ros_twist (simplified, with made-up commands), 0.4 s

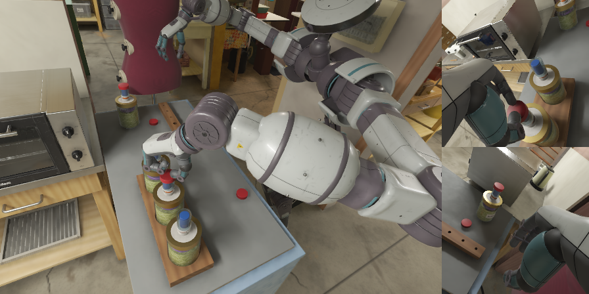R 659 -382 257, 0 -1 -100, 96 26 0, 47, tips 22 24 153, 34 91 155, 9 92 155. L 759 352 214, 0 0 -100, -82 58 0, 5, tips 24 -39 133, 27 -74 134, 9 -55 92. Camera 783 772 673, -27 -71 -64, -96 27 11

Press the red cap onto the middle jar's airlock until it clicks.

right_twist: {linear: {x: 0.000, y: 0.000, z: 0.000}, angular: {x: 0.00, y: 0.00, z: 0.00}}
right_gripper: {position: 0.047}
right_thumb: {thumb_x: 0.000, thumb_y: 0.000, thumb_z: 0.000}
right_index: {index_x: 0.000, index_y: 0.000, index_z: 0.000}
right_middle: {middle_x: 0.000, middle_y: 0.000, middle_z: 0.000}
left_twist: {linear: {x: -0.001, y: -0.001, z: -0.044}, angular: {x: 0.00, y: 0.00, z: 0.00}}
left_gripper: {position: 0.004}
left_thumb: {thumb_x: -0.002, thumb_y: 0.007, thumb_z: 0.006}
left_index: {index_x: -0.003, index_y: -0.017, index_z: 0.008}
left_middle: {middle_x: 0.000, middle_y: 0.000, middle_z: 0.008}
